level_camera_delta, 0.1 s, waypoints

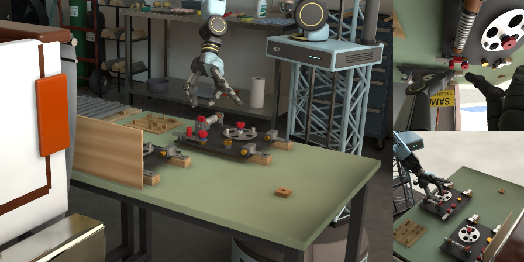R 32 527 1909, -13 83 -55, 93 -9 -35, 28, tips 0 -27 176, 30 124 158, 0 25 178, -30 121 160. Base. Camera 674, 1 32 95, 100 -2 0

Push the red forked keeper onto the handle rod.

R499495499506502499511t500494500i500501499m500506500r500504497 B500500500
